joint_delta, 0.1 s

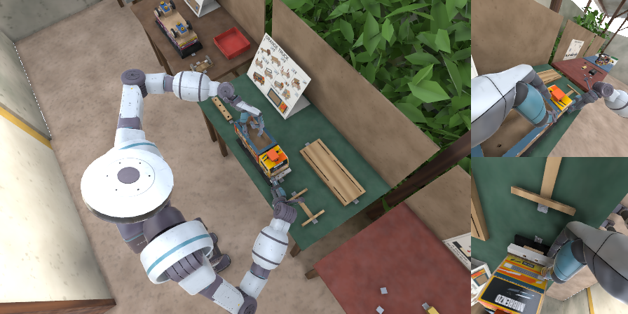R joints 16 28 -21 115 60 -71 135, 547 -34 56, 28 95 -11, -2 -11 -99, 17, tips 22 31 153, 23 81 155, 9 55 89. L joints 69 69 -70 110 124 -41 2, 569 177 248, -38 -66 -65, -87 50 0, 20, tips 22 -30 153, 23 -86 155, 9 -54 93. Torso joints 543. Base. Camera 197 -449 1574, 16 39 -91, 84 -54 -9

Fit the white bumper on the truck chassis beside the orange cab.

R495508507504508500496501t500499500m499500502 L500500500500500500500501t500500500i500500500m500500500 B500500500
